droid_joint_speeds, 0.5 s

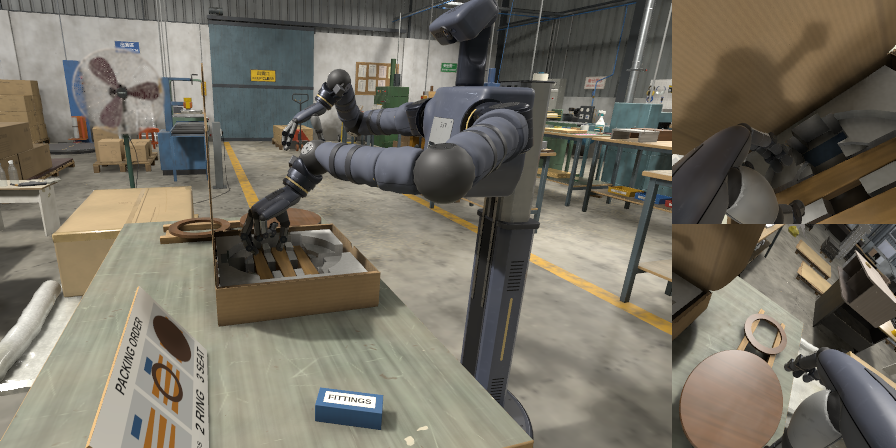R joints 70 63 -44 133 68 -99 58, 448 -248 266, 0 0 -100, 100 0 0, 96, tips 15 -12 123, 21 106 124, 4 106 125, -13 107 122, -28 104 102. L joints 78 46 -86 108 43 -79 78, 582 195 106, 3 1 -100, -98 -20 -3, 40, tips 15 -19 124, 23 -74 126, 7 -74 125, -10 -40 66, -21 -39 60. Torso joints 681. Base. Camera 598 1066 428, -18 -94 -30, -98 18 3

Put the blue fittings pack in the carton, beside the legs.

[0.00, 0.00, 0.00, 0.00, 0.00, 0.00, 0.00, 0.00, 0.000, 0.000, 0.000, 0.000, 0.000, 0.000, 0.000, 0.000, 0.000, 0.000, 0.000, 0.000, 0.000, 0.000, 0.000, 0.02, 0.46, 0.02, 0.19, -0.06, -0.17, 0.18, 0.58, 0.000, 0.000, 0.000, 0.000, 0.000, 0.000, 0.000, 0.000, 0.000, 0.000, 0.000, 0.000, 0.000, 0.000, 0.000, -0.001, 0.000, 0.000, 0.000]
